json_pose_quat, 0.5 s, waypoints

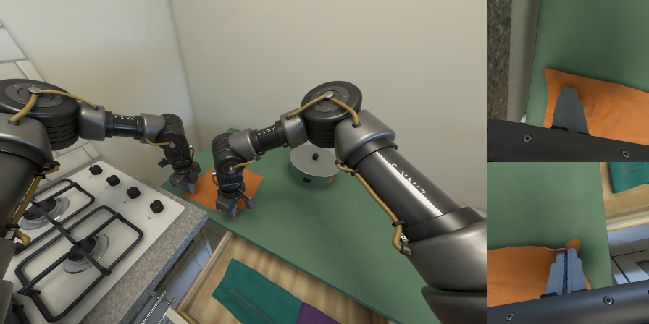R 465 31 854, 1 0 -100, -87 50 -1, 2. L 561 202 862, 0 0 -100, 87 -49 0, 0. Base. Head -1 41. Camera 134 -2 1388, 75 -2 -66, -2 -100 0
{"right": {"position": [0.465, 0.031, 0.854], "rotation": [0.002, -0.500, 0.866, -0.003], "gripper": 0.002}, "left": {"position": [0.561, 0.202, 0.862], "rotation": [0.001, 0.862, 0.506, -0.001], "gripper": 0.000}, "base": [0.000, 0.000, 0.000], "head": [-0.021, 0.721]}

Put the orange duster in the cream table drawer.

{"right": {"gripper": 0.003}, "left": {"position": [0.573, 0.196, 0.861], "rotation": [-0.002, 0.862, 0.506, 0.002], "gripper": 0.036}}
